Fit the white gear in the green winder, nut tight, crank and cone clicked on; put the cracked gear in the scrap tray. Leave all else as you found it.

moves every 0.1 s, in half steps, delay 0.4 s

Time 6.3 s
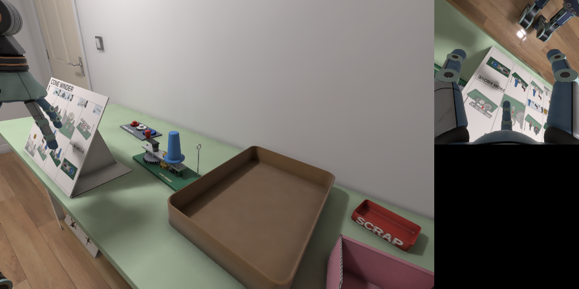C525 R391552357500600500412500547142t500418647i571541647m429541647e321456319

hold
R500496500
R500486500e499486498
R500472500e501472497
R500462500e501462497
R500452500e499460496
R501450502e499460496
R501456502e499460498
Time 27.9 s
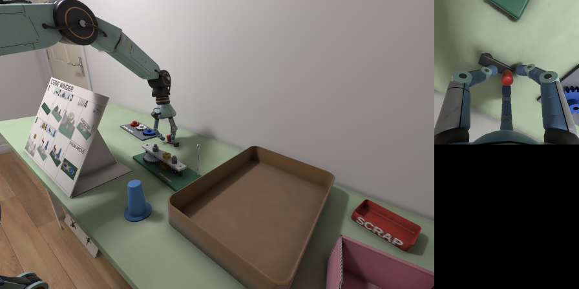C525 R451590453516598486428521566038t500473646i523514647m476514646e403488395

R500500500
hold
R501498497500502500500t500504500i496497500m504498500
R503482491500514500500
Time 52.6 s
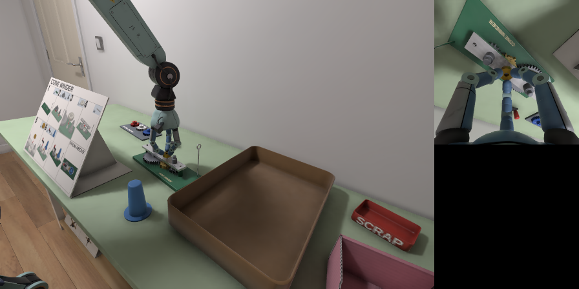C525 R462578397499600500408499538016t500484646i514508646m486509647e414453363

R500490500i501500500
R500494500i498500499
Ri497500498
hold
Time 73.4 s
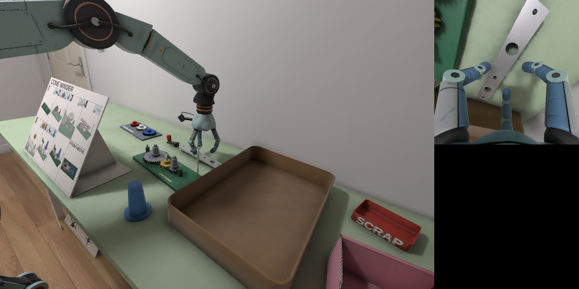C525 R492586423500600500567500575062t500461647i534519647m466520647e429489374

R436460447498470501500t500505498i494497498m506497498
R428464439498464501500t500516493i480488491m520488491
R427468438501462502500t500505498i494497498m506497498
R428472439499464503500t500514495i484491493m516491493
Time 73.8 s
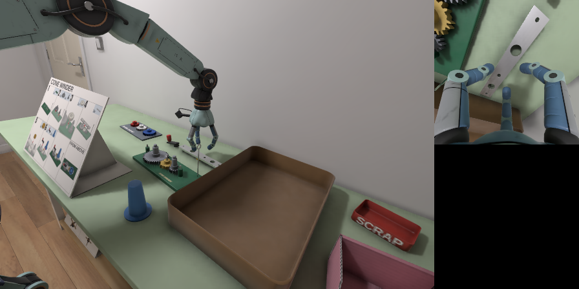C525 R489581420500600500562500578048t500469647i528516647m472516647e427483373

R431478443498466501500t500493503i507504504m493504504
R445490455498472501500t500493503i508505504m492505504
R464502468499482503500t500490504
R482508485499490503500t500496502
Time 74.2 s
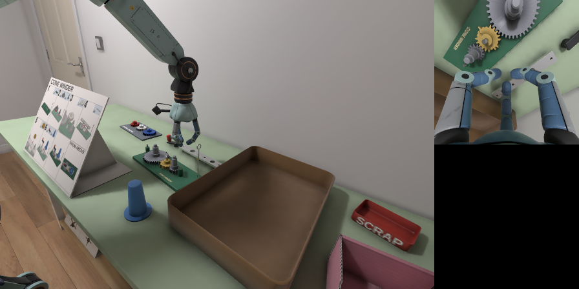C525 R473573406501600501539499592019t500481643i515508642m485509642e418461366

R492504494m498501501
R497500499
R500500500
hold
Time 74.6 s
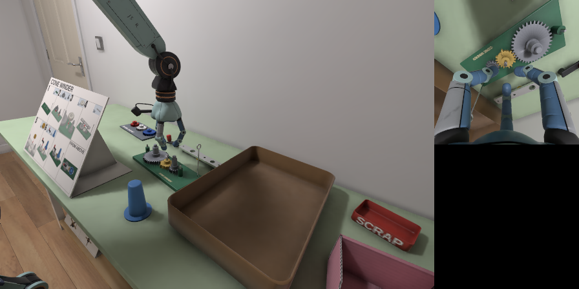C525 R463572397500600500522500598033t500475646i521512646m479512646e411450361

hold
R500514500
R500532500
R500548500
R501554502
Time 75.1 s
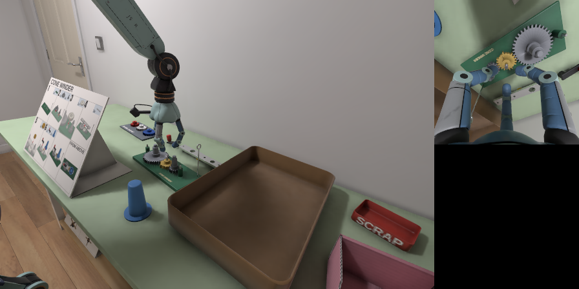C525 R462572397500600500521500598036t500474647i522513646m478513646e411449361

R500550500
R500538500
R500518500
R500506500
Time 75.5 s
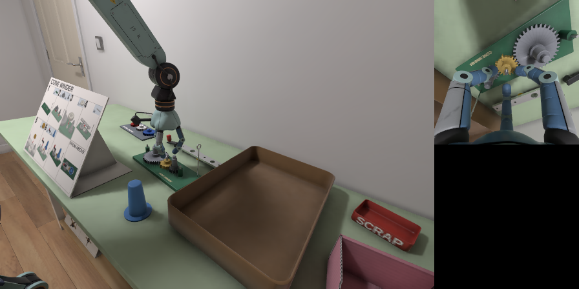C525 R462580397500600500521500598036t500474647i522513646m478513646e414453363

hold
hold
Rt500506500i496497500m505497500
Rt500512500i491494500m510494500
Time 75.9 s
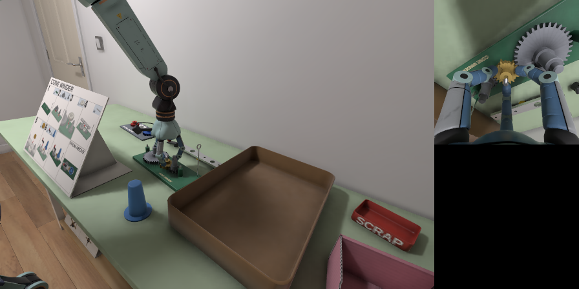C525 R462587397500600500521500598036t500474647i522513646m478513646e417458365

Rt500512500i491494500m510494500
Rt500502499i497499499m503498499
Rt500505497i493496496m507496496
R500500500t500511493i487492491m513492491
Rt500515492i483490490m517490489
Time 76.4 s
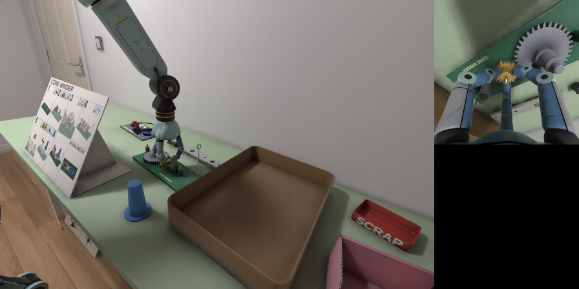C525 R462587397500600500521500598027t500479647i519511646m481511647e417458365

Rt500514493i485491491m516491490
Rt500513494m515491491
hold
Rm514490491
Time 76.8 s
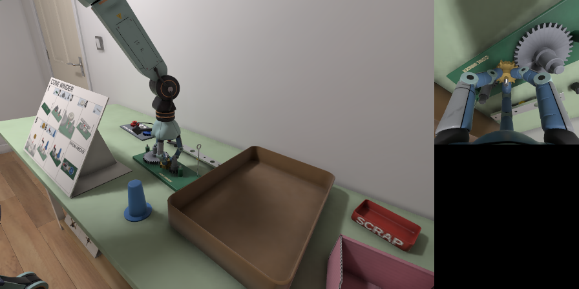C525 R462587397500600500521500598016t500484646i514508645m487508645e417458365

R500496500
R500480500
R500460500
R501436502
R505420509
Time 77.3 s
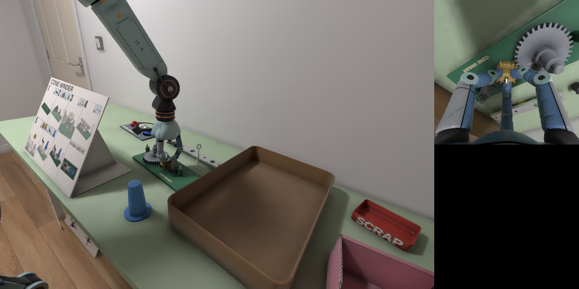C525 R462587397500600500521500598015t500484645i514508645m487508645e417458365

R516412529
R526412548
R534418560
R536428564
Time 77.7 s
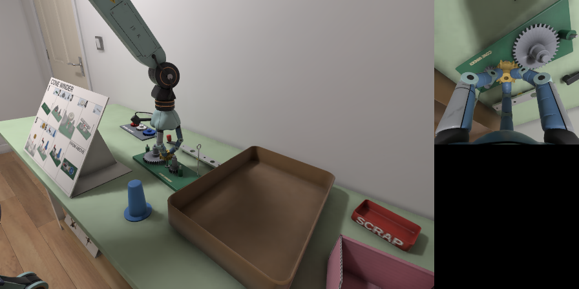C525 R462576397500600500521500598015t500484646i514508645m487508645e413453363

R529450556
R521470539
R513488521
R506496511
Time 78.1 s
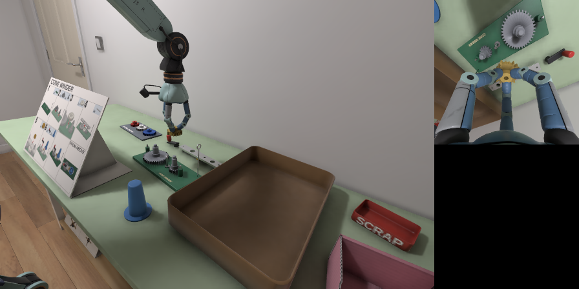C525 R468557408500600500521500598015t500484646i514508645m487508645e410449362

R501498504i486490492
hold
hold
hold
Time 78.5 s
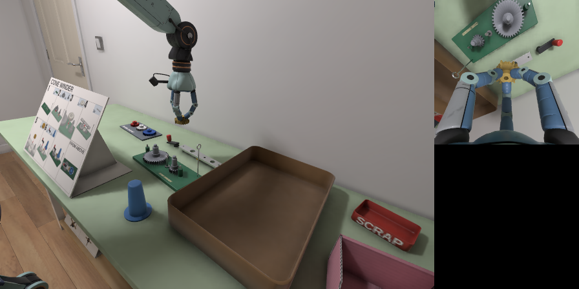C525 R472551416500600500521500598015t500484646i514508645m487508645e411453365

hold
Rm514489492 B499497499
B499493498
B499490497
B499487497
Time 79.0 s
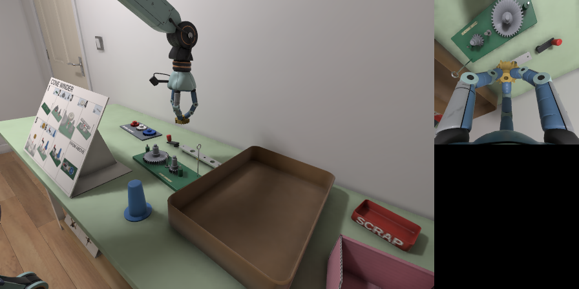C525 R472551416500600500521500598015t500484646i514507645m487508645e412453365

B499483496
B499480495
B499477494
B499475494
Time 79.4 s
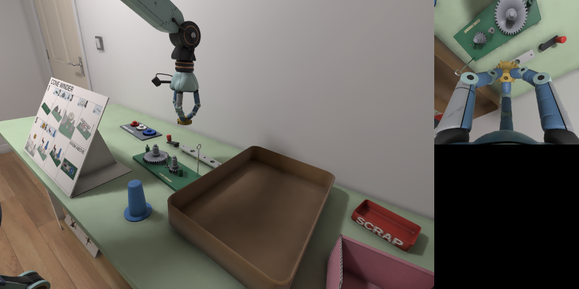C525 R476551413500600500522500598015t500484646i514507645m487507645e414453364

B498472493
B498470492
B498468492
B498466492
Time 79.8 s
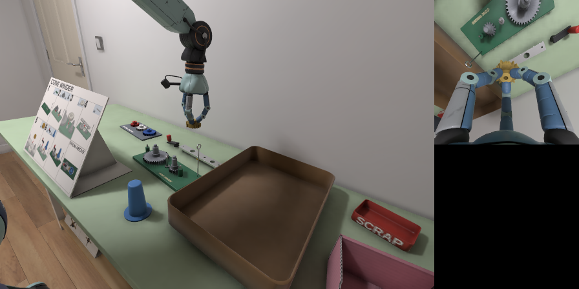C525 R485551407500600500523500597015t500484646i514507645m487507645e422453358

B497465491
B497463491
B498462491
B498463490
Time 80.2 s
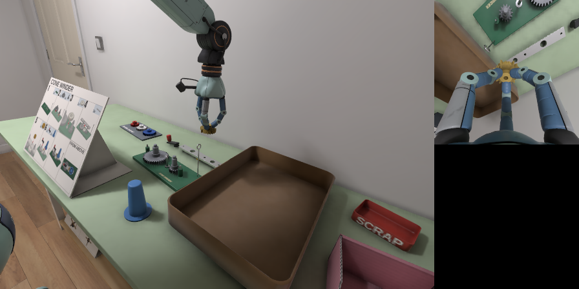C525 R499551396500600500525500597015t500484646i514507645m487507645e434453350

B497462490
B497462490
Rt500514493i487490492 B497462491
B498463491
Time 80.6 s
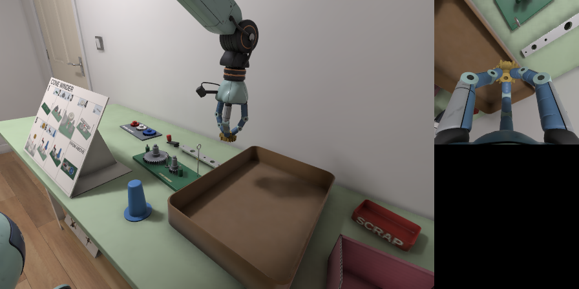C525 R512551385500600500528500596015t500484646i514507645m487507645e448453339

B498464491
B498465491
B498467491
B498469492
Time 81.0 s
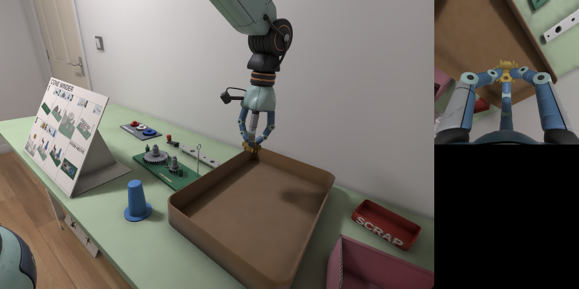C525 R531551370500600500531500595015t500484646i514507645m487507645e463453327

B498470493
B498473493
B498476494
B498479495
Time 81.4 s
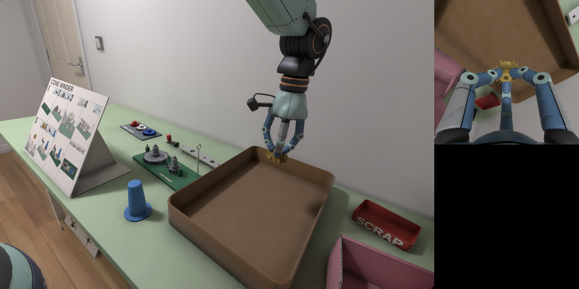C525 R545551357500600500534500594015t500484646i514507645m487507645e477453316

B499481495
Rm513489491 B499484496
B499488497
B500491498
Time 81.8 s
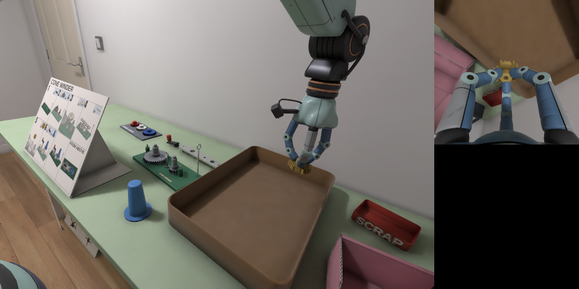C525 R555551347500600500535500594015t500484646i514507645m487507645e487453307

B500494498
hold
hold
R498500501
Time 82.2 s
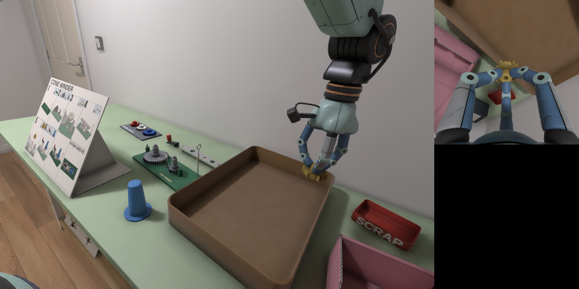C525 R561551341500600500537500593015t500483646i514507645m486507645e493453302

hold
hold
R520510502501496496500
R541520503501490489500
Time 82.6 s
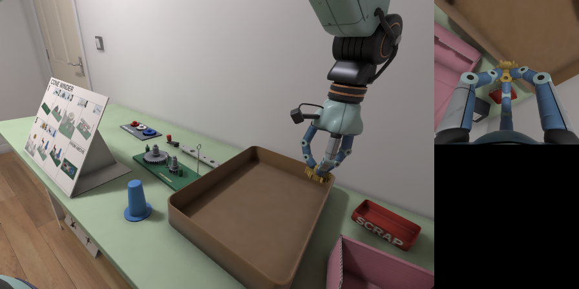C525 R562551340500600500537500593015t500483646i514507645m486507645e494453301

R564532504501486485500
R582540505502482480500
R590544506503478478500
R590544506505478477500
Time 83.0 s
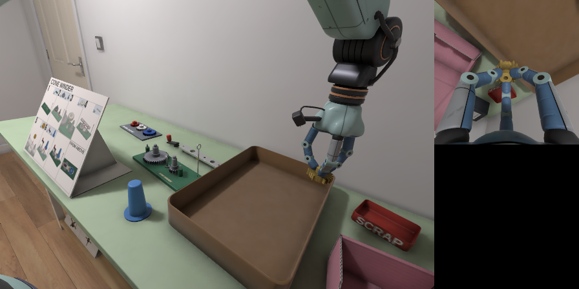C525 R565553341502600500535499594015t500483646i514507645m486507645e495454301

R590546506505478477500
R592546506505478477500
R592546506507478477500
R586546506508478479500i487491493m513489491
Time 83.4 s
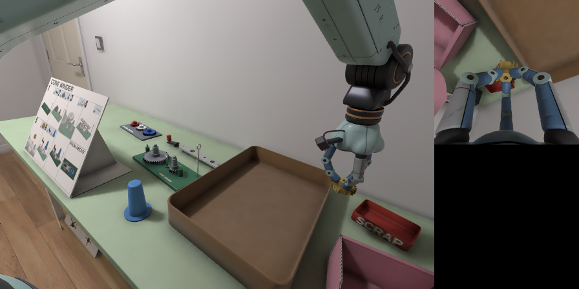C525 R583561342516599503520493598015t500483646i514507645m486507645e502464302

R564540502507484483500
R540532502505490488500
R521520501502494493500
R509508501
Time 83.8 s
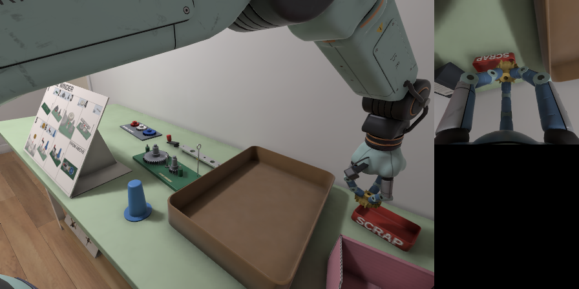C525 R603572344529595511502488599015t500483646i514507645m486507645e511479302

R504502501501500497500
hold
hold
hold
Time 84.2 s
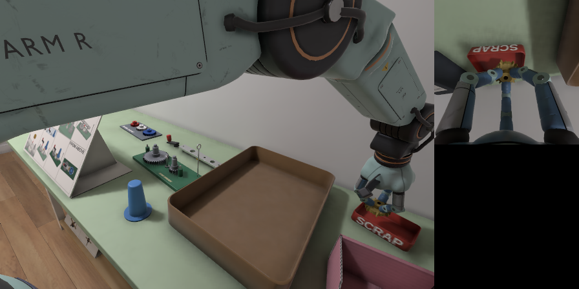C525 R611577345535593516494485599015t500483646i514507645m486507645e515490301

R509510501
R518522505
R519536506
R519542506
R515540508
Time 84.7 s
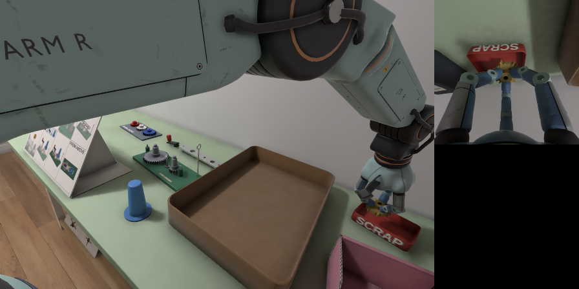C525 R612578345535592516494485599015t500483646i514507645m486507645e515490301

R513532506
R508518504
hold
hold
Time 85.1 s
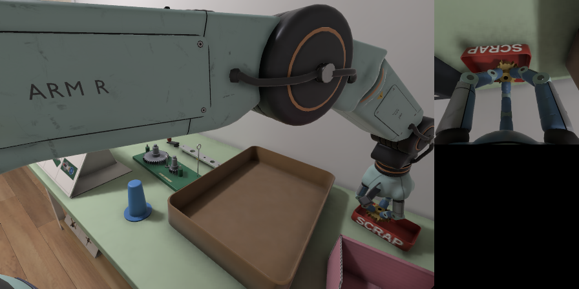C525 R615583346535592516494485599015t500483646i514507645m486507645e518503301

hold
hold
R500502500
hold
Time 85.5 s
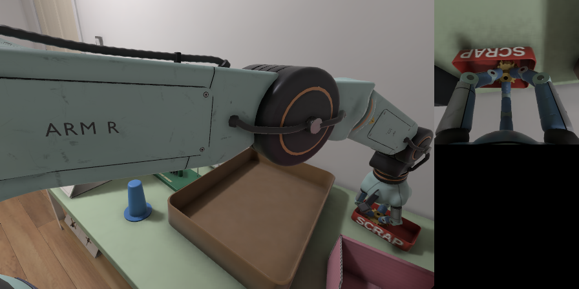C525 R617589347535592516494485599015t500483646i514507645m486507645e518512301

hold
Rt500508496i494495496m507494496
Rt500499500i499500500m501500500
Rt500498500i502501500m498501500
Rt500496500i504502500m497502500
Rt500489500i510505500m491505500
R502502499t500485500i513508501m488508500
Ri510506501m490506500
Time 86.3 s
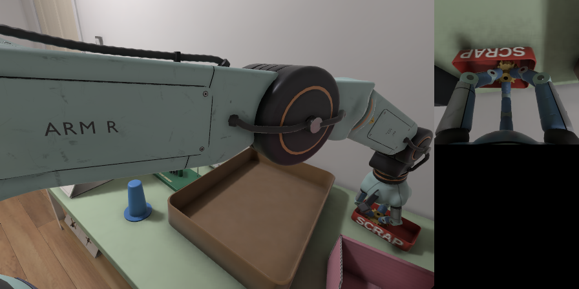C525 R617589347536592516494485599017t500483646i514507645m485507646e518512301

Rt500496500i506504501m495504500
Ri505504502m499501501
Rt500502501i505504502
R496492499i506504502
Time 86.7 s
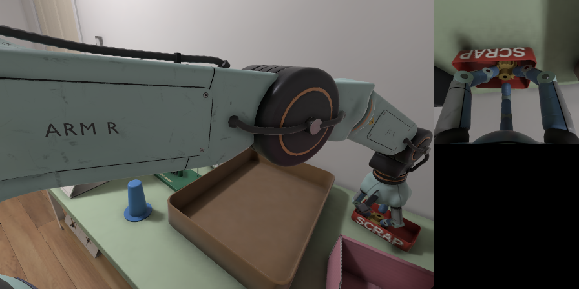C525 R617589347535592516494485599035t500473646i521511645m478512646e518513301

R489474497
R484458495
R483454493i499499500
R487466492
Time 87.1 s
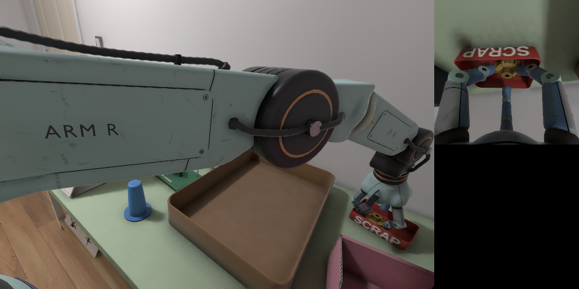C525 R617589347535592516494485599045t500469646i525515646m473515647e518513301

R494484496
hold
hold
hold
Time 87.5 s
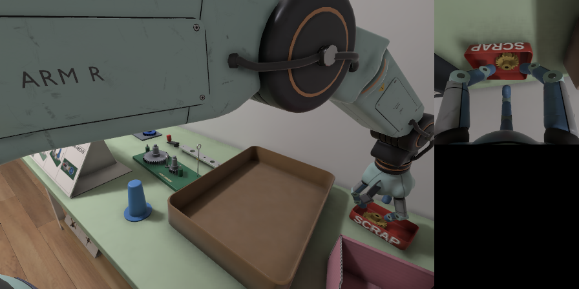C525 R614581345536592516494485599047t500469647i529517647m473515647e517498301

R488484508501500502500t500504499i494496498m505497498
R473470521499500503500t500516494i480488491m520489491
R450472540497502505500t500506498i492495497m508496497
R429486555497502509500t500517493i480488490m520488490
